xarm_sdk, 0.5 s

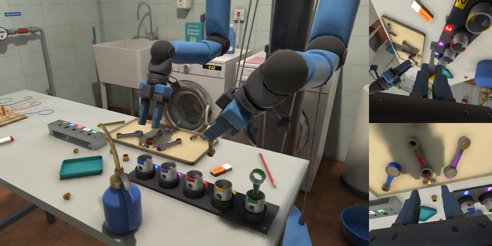R 464 -190 78, 38 5 -92, -13 99 0, 42. L 533 99 161, -8 -69 -72, 95 18 -27, 14. Base. Camera 1036 437 441, -70 -59 -40, -64 77 0
right.set_servo_cartesian([463.9, -190.0, 78.3, 179.7, 22.5, -172.7])
right.set_gripper_position(379)
left.set_servo_cartesian([533.4, 98.7, 161.2, -159.7, 39.7, 113.9])
left.set_gripper_position(124)
base.move(0.0, 0.0, 0.0)

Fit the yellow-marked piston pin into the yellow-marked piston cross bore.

right.set_servo_cartesian([464.0, -191.4, 76.6, 179.8, 22.2, -172.8])
left.set_servo_cartesian([564.1, 156.5, 148.6, -179.5, 34.9, 98.7])
left.set_gripper_position(0)
base.move(-0.1, -0.1, 0.0)
